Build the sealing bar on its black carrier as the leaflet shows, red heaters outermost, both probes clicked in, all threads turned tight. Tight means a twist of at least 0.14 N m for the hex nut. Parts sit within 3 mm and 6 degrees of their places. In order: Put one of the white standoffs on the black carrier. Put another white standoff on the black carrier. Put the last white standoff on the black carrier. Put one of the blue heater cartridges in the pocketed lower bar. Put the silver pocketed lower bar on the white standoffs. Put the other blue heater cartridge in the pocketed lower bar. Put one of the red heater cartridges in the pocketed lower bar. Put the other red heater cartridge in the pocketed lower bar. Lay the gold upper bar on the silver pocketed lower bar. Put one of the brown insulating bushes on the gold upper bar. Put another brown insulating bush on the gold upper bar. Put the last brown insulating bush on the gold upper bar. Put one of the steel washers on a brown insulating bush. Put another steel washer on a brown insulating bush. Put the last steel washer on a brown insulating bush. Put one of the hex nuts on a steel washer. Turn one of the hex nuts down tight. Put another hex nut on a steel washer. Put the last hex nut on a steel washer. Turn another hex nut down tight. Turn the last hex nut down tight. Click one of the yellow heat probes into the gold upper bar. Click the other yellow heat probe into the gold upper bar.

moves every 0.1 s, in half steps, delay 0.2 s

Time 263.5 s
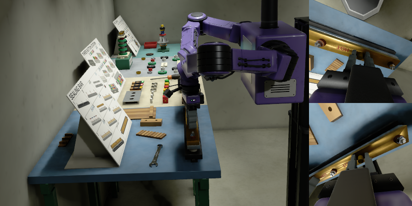C518 R526652676499600499538501592026e543576756 L524652622500600500512500401026e536572543

R500476500e504494502 L500476500
R500452504e512480508 L500452496
R498434514500500500514e522470515 L498434486500500500514
R497420534e541470531 L495422466
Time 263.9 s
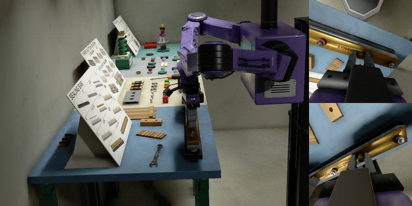C518 R526650676500600499538501592026e543576757 L523650622500600500512500401026e536571543

R495418552e555474541 L491420448
R494426562e561484544 L488426440
R494438560 L488438440
R495456546 L491456454
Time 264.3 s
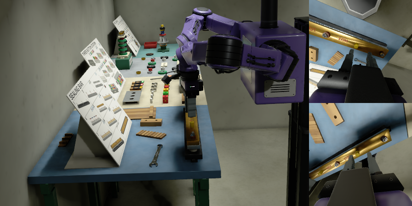C518 R525634684499600499538501592040e554570765 L522635615499600501512501401040e547565534

R497474530 L493474470
R498488516 L496488486
R498496506 L498496494
hold
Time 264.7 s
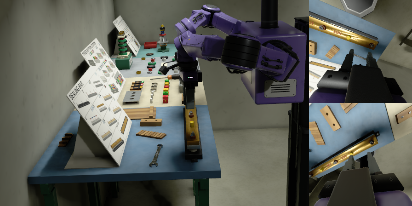C518 R525627691499600499538501592040e559569768 L521627608499600501512501401040e552565530

hold
hold
hold
hold
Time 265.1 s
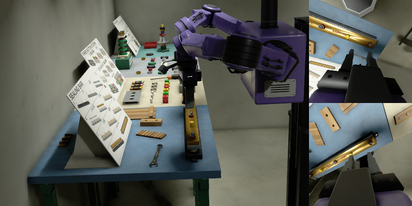C518 R524626692500600499538501592040e560569769 L521626607500600501512501401040e552565529

hold
hold
hold
hold
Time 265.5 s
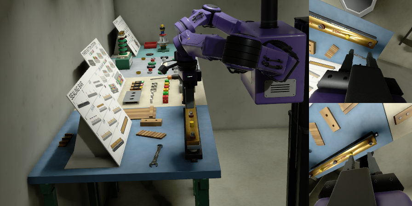C518 R524626692500600499538501592040e560569769 L521626607500600500512500401040e552565529

hold
hold
hold
hold
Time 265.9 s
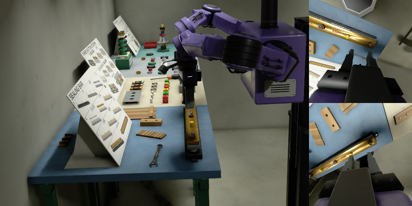C518 R524626692500600499538501592040e560569769 L521626607500600500512501401040e552565529

done
